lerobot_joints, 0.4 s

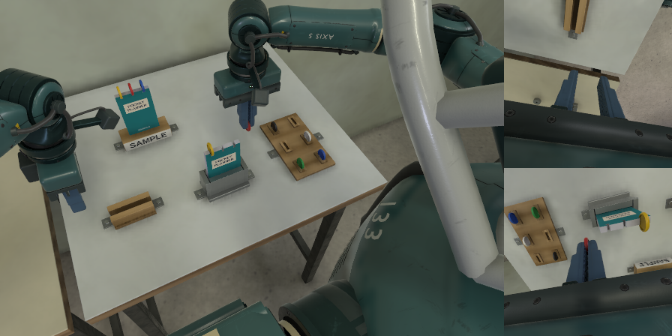R joints 83 12 -82 80 -97 95 -113, 491 -8 977, -1 1 -100, 1 100 1, 4. L joints 109 58 -115 102 -87 83 -48, 457 327 985, 1 11 -99, -100 1 -1, 30. Torso joints 420. Base. Camera 53 215 1492, 52 -28 -81, -46 -89 2
{"right_j1.pos": 83.2, "right_j2.pos": 12.5, "right_j3.pos": -82.3, "right_j4.pos": 79.5, "right_j5.pos": -96.8, "right_j6.pos": 94.5, "right_j7.pos": -113.4, "right_grip.pos": 3, "left_j1.pos": 108.7, "left_j2.pos": 58.4, "left_j3.pos": -115.1, "left_j4.pos": 102.5, "left_j5.pos": -87.4, "left_j6.pos": 83.2, "left_j7.pos": -48.4, "left_grip.pos": 27, "t1.pos": 420.4, "forward.pos": 0.0, "left.pos": 0.0, "turn_left.pos": 0.0}

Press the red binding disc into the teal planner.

{"right_j1.pos": 83.5, "right_j2.pos": 3.2, "right_j3.pos": -83.1, "right_j4.pos": 72.9, "right_j5.pos": -97.4, "right_j6.pos": 93.7, "right_j7.pos": -110.5, "right_grip.pos": 0, "left_j1.pos": 108.7, "left_j2.pos": 58.4, "left_j3.pos": -115.1, "left_j4.pos": 102.5, "left_j5.pos": -87.3, "left_j6.pos": 83.2, "left_j7.pos": -48.4, "left_grip.pos": 27, "t1.pos": 420.4, "forward.pos": 0.0, "left.pos": 0.0, "turn_left.pos": 0.0}
